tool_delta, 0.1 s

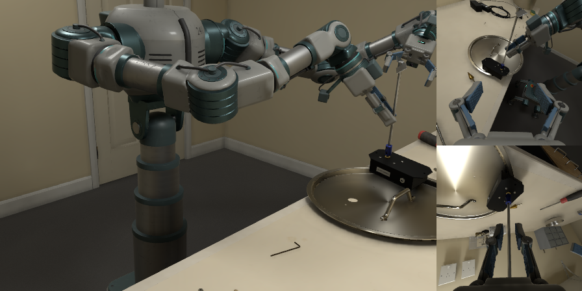R 391 258 972, 65 75 -10, 34 -16 93, 23. L 481 193 1118, -49 53 -69, -87 -25 42, 96. Base. Camera 414, 1 33 94, 100 -2 0

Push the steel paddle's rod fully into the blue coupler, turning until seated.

R500500500500500500507 L500500500 B500500500
